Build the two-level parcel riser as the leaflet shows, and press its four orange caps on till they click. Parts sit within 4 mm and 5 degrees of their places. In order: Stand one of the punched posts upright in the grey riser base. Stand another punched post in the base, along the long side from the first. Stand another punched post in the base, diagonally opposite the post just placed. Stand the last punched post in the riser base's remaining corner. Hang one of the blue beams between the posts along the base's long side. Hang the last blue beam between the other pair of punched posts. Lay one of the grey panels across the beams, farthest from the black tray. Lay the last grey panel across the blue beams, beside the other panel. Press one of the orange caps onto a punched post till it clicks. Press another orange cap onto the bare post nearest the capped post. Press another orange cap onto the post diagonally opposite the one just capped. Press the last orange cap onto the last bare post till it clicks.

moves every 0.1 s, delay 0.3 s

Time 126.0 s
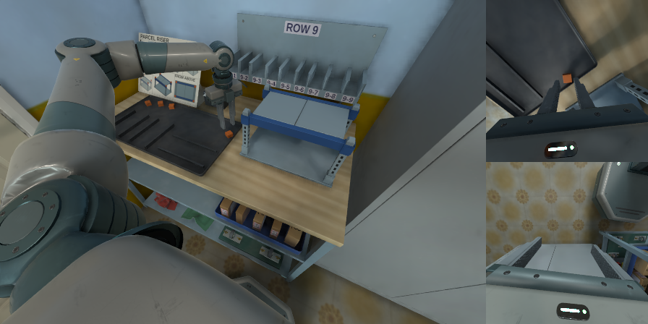C549 R645636219500600500417500556128e643528144 L482619400501600500582499557035e407543359 E534549

hold
L499503501
L499508502500501500500
L499517503
L499524503500502501500
L499527502
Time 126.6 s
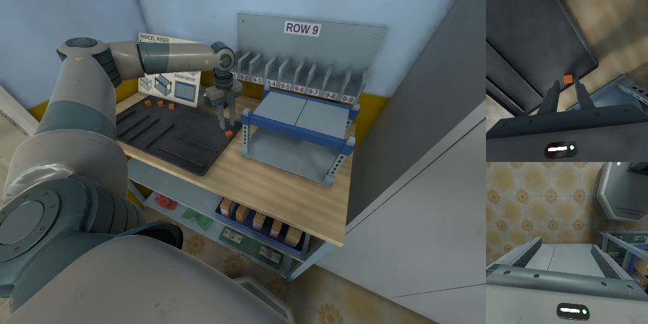C549 R645636219500600500417500556128e643528144 L481620400500600500582500557035e407544359 E534549

L499525501
L499518500
L499512499
L500506499
hold
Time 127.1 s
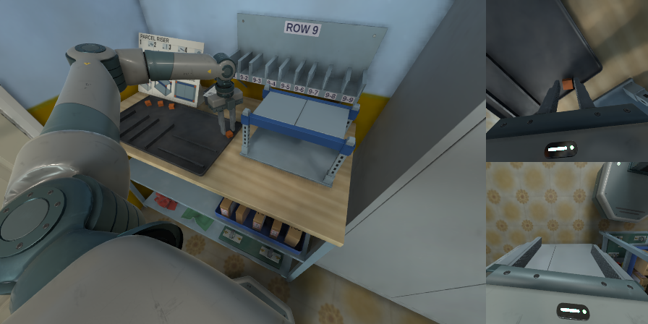C549 R645636219500600500417500556128e643528144 L481630401499600500583501556035e409547360 E534549

hold
L499500500500500500464
hold
hold
hold
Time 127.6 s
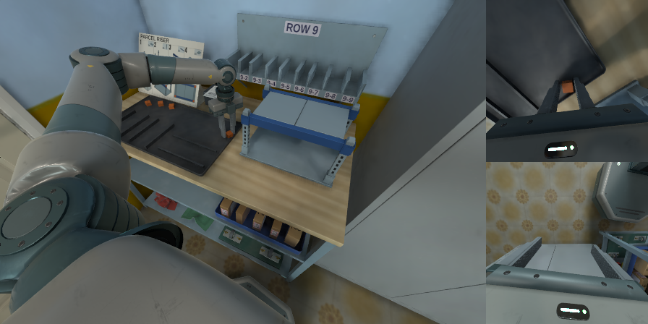C549 R645636219500600500417500556128e643528144 L481632401499600500583501556033e409548360 E534549

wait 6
L499493499
L499485499
L500469499
L500454499e498482498
L503442499500499500500e501478499
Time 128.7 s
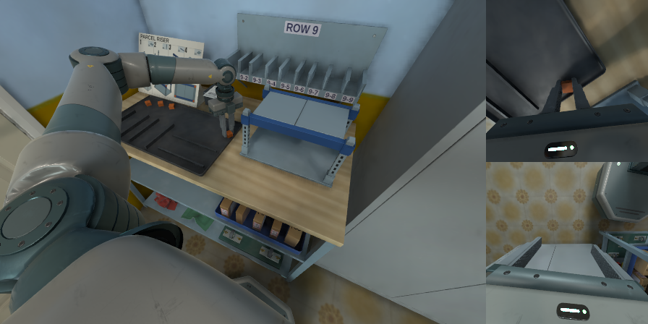C549 R645636219500600500417500556128e643528144 L481631401499600500583501556025e409548360 E534549

L506436498e505475500
L511434497500498500500e509475501
L517434496500498500500e516473503
L525436494500497500500
L533441493500496500500
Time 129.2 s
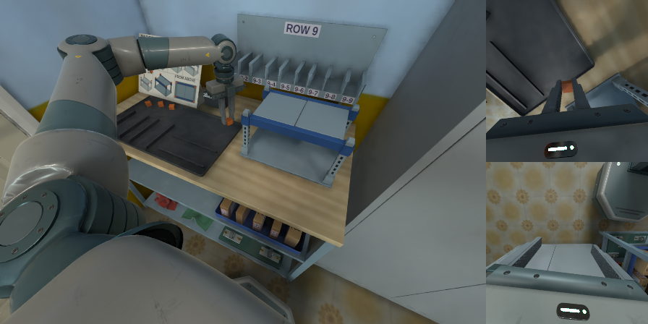C549 R645636219500600500417500556128e643529144 L483609401500600500582500557025e409540359 E534549

L542449491500494500500
L549456490500493500500
L555463488500492500500
L559468487500492500500
L561473487500492500500e558478505
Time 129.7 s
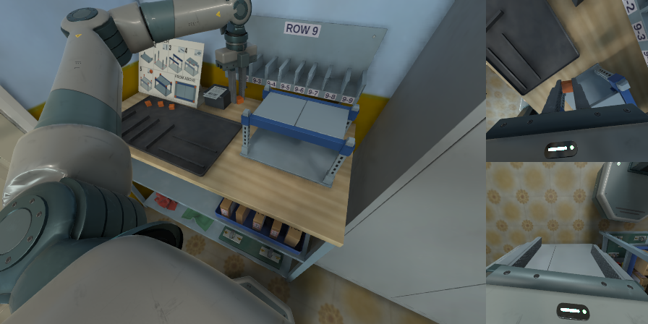C549 R645636219500600500417500556128e643529144 L497586398500600500578500562025e421529362 E534549

L562476487500492500500
L563478487500492500500
L564481486500491499500
L565484487500491499500
L565487486500491499500
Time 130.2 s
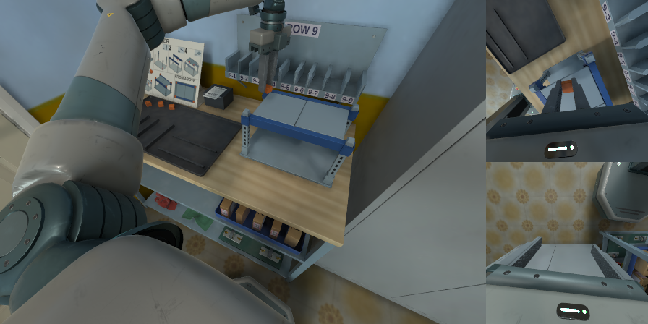C549 R644636219500600500417500556128e643529144 L523575393499600500570501571025e444520364 E534549

L565490486501491500500
L566493486501491500500
L566496486501491499500
L566499487501491499500
L565503487501491499500
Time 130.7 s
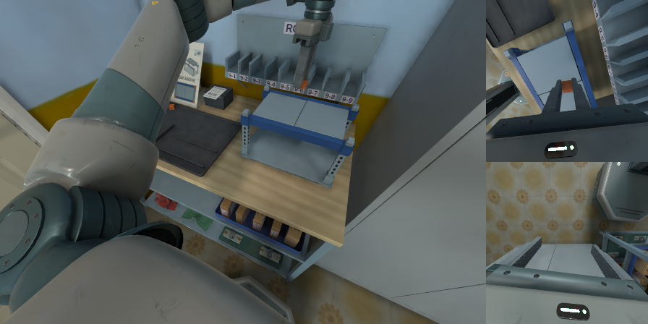C549 R644636219500600500417500556128e643529144 L550570388499600499561501580025e471516361 E534549

L565505487500491499500
L563508487500492499500
L558509488501492499500
L546514490501494500500
L532519493501495500500
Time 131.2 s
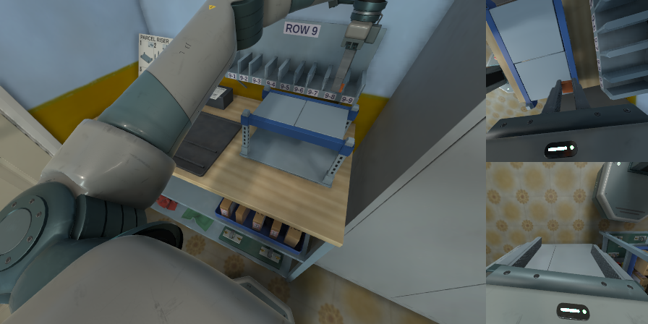C549 R644636219500600500417500556128e642528144 L578571383499600499550502587025e501518351 E534549

L517518496
L507514498
L501509499
hold
hold
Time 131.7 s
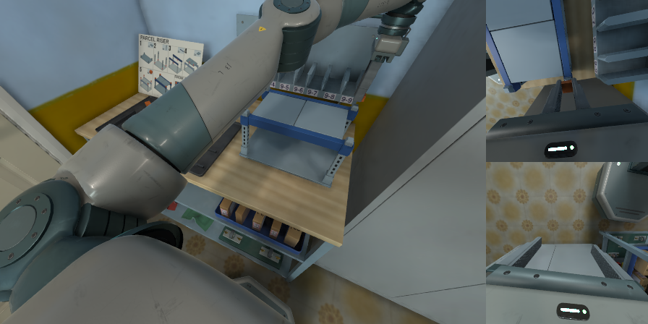C549 R644636219500600500417500556128e642528144 L592578381499600499544501590025e517524342 E534549

L498500499
hold
hold
hold
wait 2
L497499499
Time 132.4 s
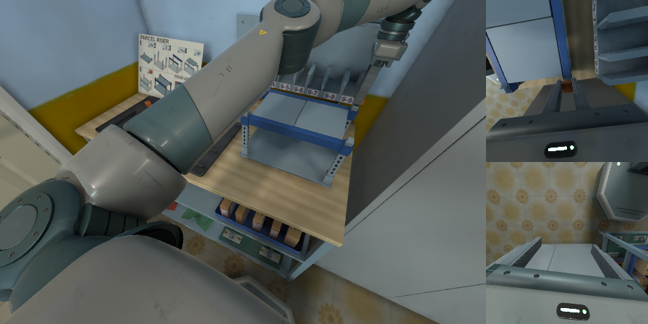C549 R644636219500600500417500556128e642528144 L592579380499600499544501590025e517525342 E534549

hold
hold
L497499499
hold
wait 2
L497503500501500499500
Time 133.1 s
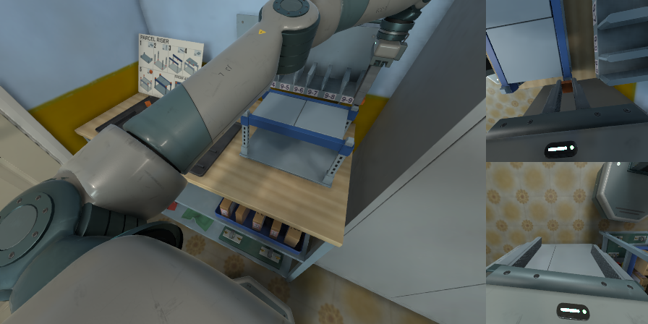C549 R644636219500600500417500556128e642528144 L592579380499600499544501590025e517524342 E534549

L497507502
L497511502
L498513501500499499500
L498514499
L498515499
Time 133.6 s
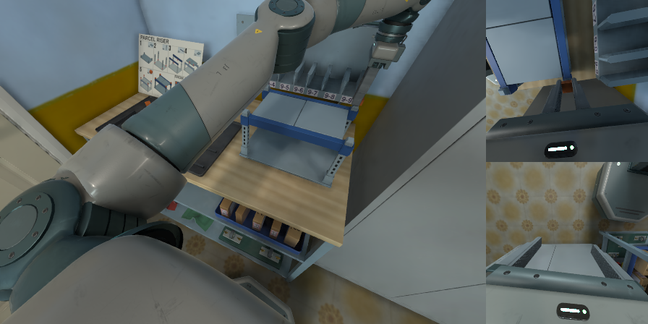C549 R644636219500600500417500556128e642528144 L591581381500600500544500590025e515525344 E534549

L498514499
L498513500
L498514500
L498516500
L498516500
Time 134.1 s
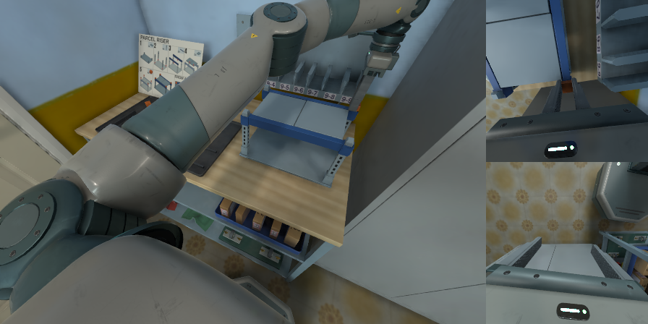C549 R644636219500600500417500556128e643529144 L592586381501600500543499590025e513527346 E534549

hold
hold
hold
L499511501
L499507500
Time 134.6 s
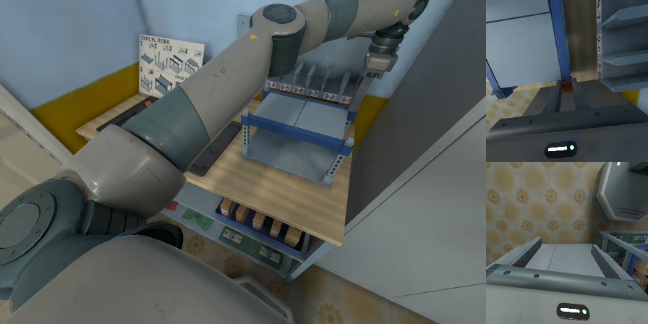C549 R644637220500600500417500556128e643529145 L592586382502600501543499590025e514528347 E534549

L499503500
L498500500500501501517
hold
hold
hold
L498496498
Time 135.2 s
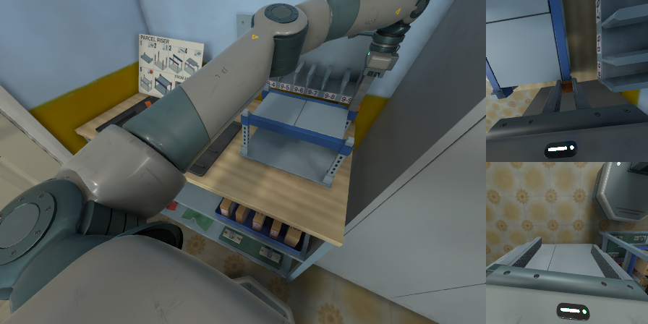C549 R644636219500600500417500556128e642529144 L591586381500600500544500590042e514528346 E534549

L499491499
L498484500
L494474501
L486468503501501500500
L471472510502503501500
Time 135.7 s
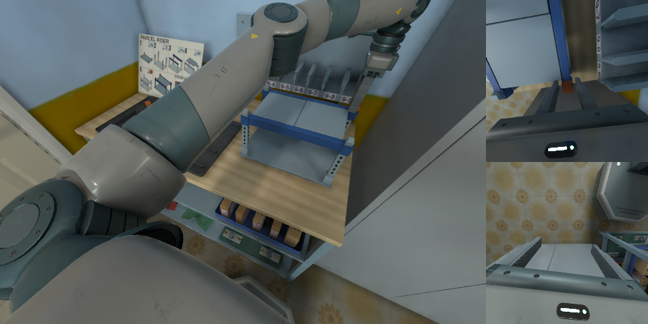C549 R644636219500600500417500556128e642528144 L592585381500600500544500590042e514526345 E534549

L456482516503505502500
L443492522503507503500
L435497525503508503500
L432499525503508503500e441491526
L431500525504508504500
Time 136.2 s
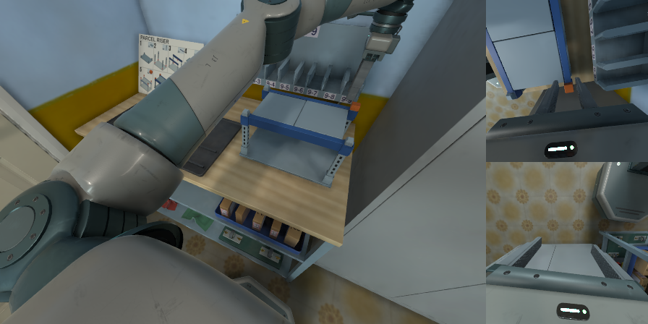C549 R644636219500600500417500556128e642528144 L582575385499600503547498588042e502520351 E534549

L432500525504509504500
L432501525504509504500
L432502526504509504500
L431503526504508504500
L431505526504508504500
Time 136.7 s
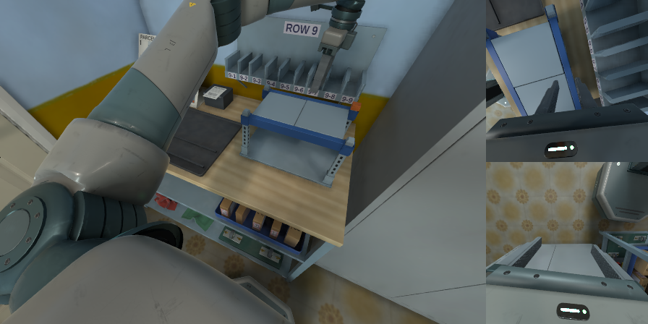C549 R644636219500600500417500556128e642528144 L555575395495599509558495581042e476516360 E534549

L432506526504508503500
L432507526504509503500
L433508526504509504500
L433510525504508504500
L433512526504508504500
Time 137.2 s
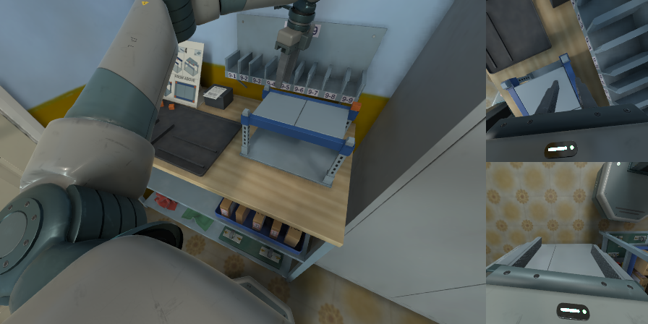C549 R644636219500600500417500556128e643528144 L527577406492598516567494574042e452518363 E534549

L433513526504508504500e450511496
L434514526504508504500e452511494
L435516525504508503500e453513493
L435517525504508503500e454515492
L435519525504508503500
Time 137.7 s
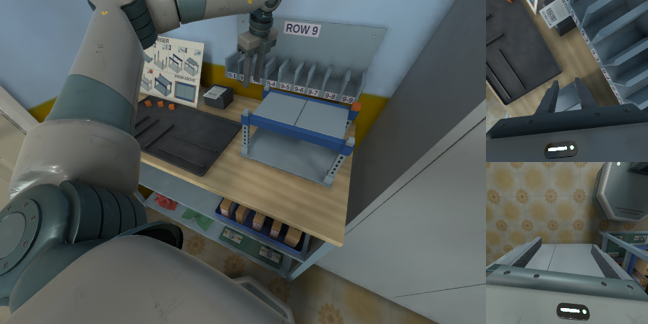C549 R644636219500600500417500556128e643528144 L500581417489597523576494564042e430522362 E534549

L435520524504508504500
L436521524504508504500
L437522524504508504500
L437523524504508503500
L437524524505508503500e464519485
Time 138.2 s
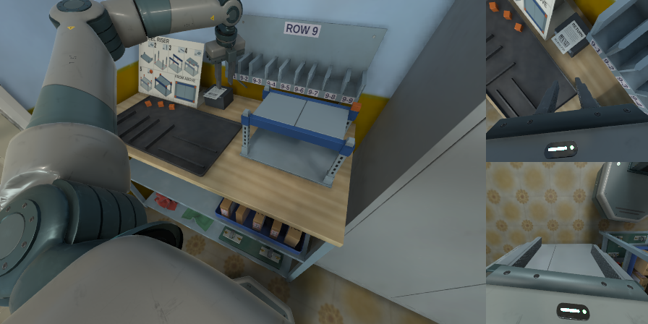C549 R645636219500600500417500556128e643529144 L474589427487595530584494555042e411530358 E534549

L437524524505508503500e466517484
L438524524505508503500e470516485
L438524524504508503500
L438525524504508504500
L438526523504508504500
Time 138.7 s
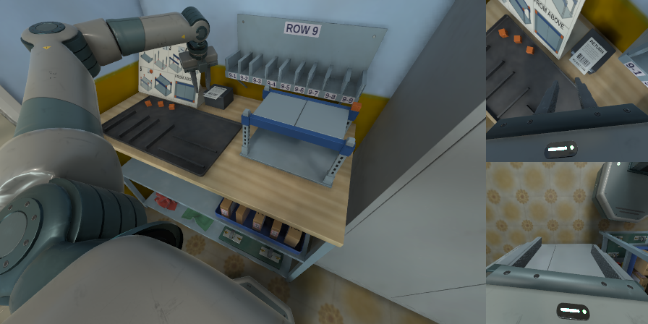C549 R645636219500600500417500556128e643528144 L448599438487592536590495544042e396537352 E534549

L439526523505508504500
L442524522505507503500
L445523521505507503500
L452520518504506502500
L460516515503505502500
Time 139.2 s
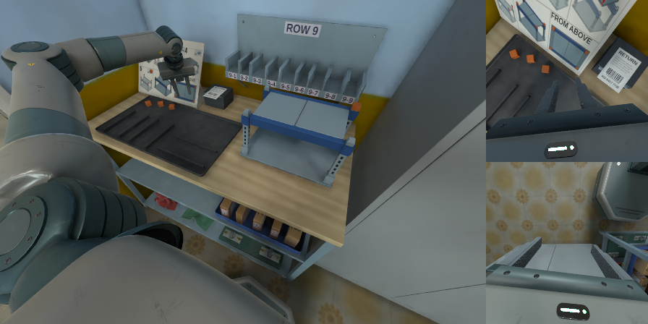C549 R645636219500600500417500556128e643529144 L423610448487589543594498533042e386544346 E534549

L472511510
L483506506502502501500
L491503503
L495501502
L497500500
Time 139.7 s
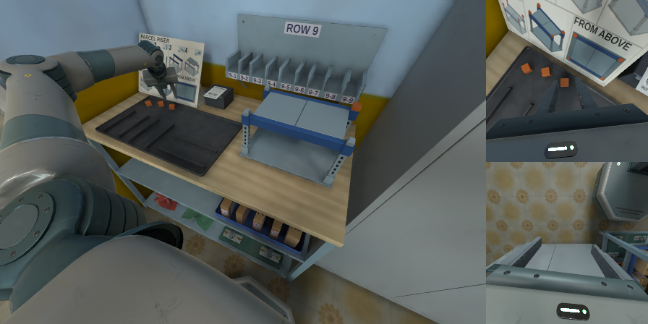C549 R645636219500600500417500556128e643529144 L406618455488587547597499526042e383548344 E534549

hold
hold
hold
hold
hold
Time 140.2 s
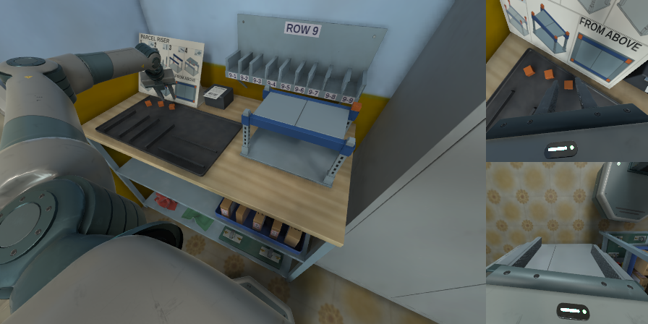C549 R645636219500600500417500556128e643529144 L403619455488587548597499525042e383548343 E534549

L501498499
L502498499
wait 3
L501501500500502501500
L501504500500505501500
L501511502500508501500e502501501
L500518502500510500500e502502502
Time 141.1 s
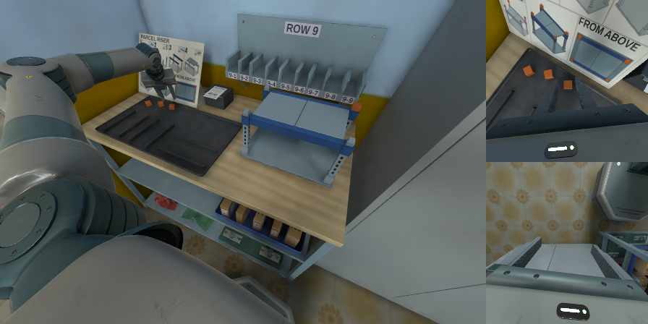C549 R645636219500600500417500556128e643529144 L404619455488587548597499525042e383548344 E534549

L500524502500508500500e504502503
L500526501
L501523500
L500516499
L500508499
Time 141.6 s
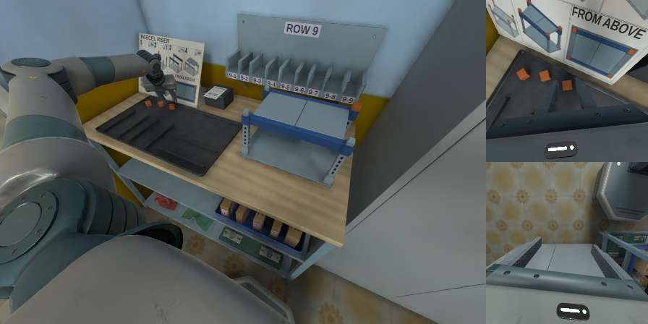C549 R645636219500600500417500556128e643529144 L404627456493587549599500515042e384549344 E534549

hold
hold
L500499499501500500460
L500499499501500500460
L500499499500500500466
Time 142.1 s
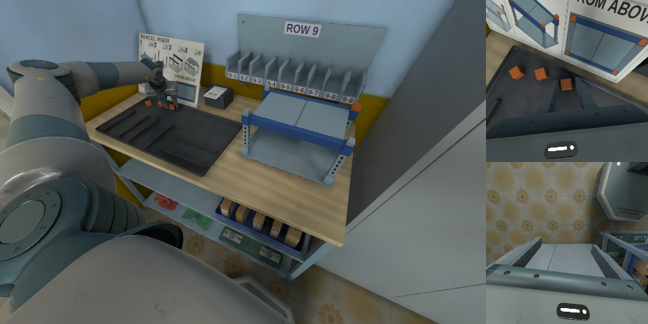C549 R645636219500600500417500556128e643529144 L404631456493587549599500514042e385550345 E534549

hold
hold
hold
L500492499
L501484498
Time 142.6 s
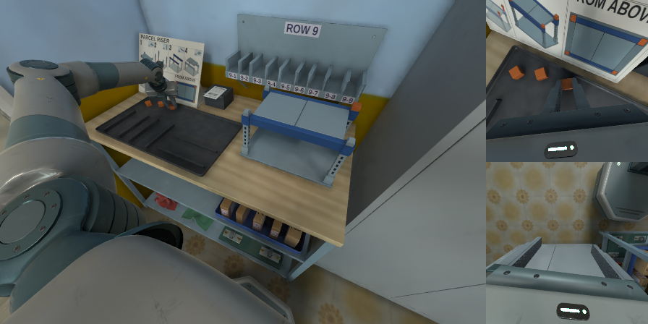C549 R645636219500600500417500556128e643529144 L404631457493587549599500514025e385550345 E534549

L504468496500501500500
L510456492
L522452483500503500500
L534455475500503500500
L544463468500504500500
L550469464500505500500
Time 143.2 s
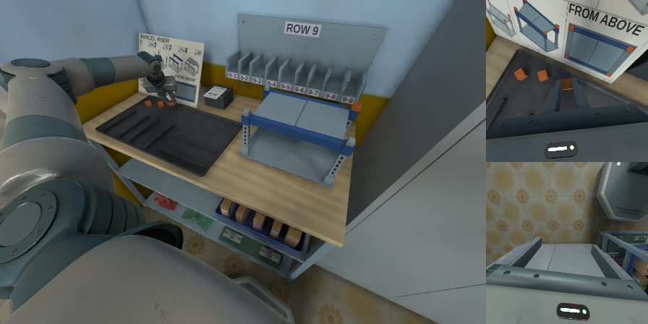C549 R645636219500600500417500556128e643529144 L407621455493587549599500513025e382548342 E534549

L552473462500506500500
L553475461500506500500
L554476461499506500500e502493501
L554476461499505500500e505491504
L555477460499505500500e509487507
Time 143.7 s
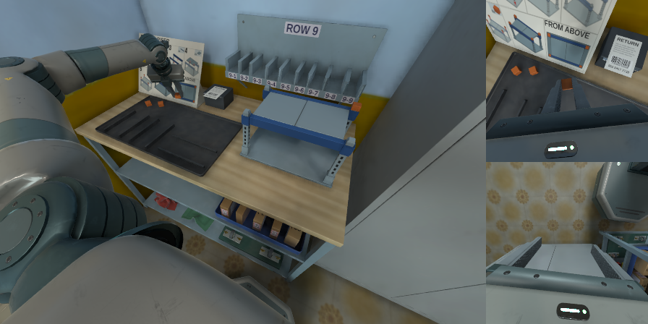C549 R645636219500600500417500556128e643529144 L425607442496586550600500507025e378547339 E534549

L555477460499506500500
L555477460499506500500
L553478460499506500500
L554478461500506500500
L554478461500505499500
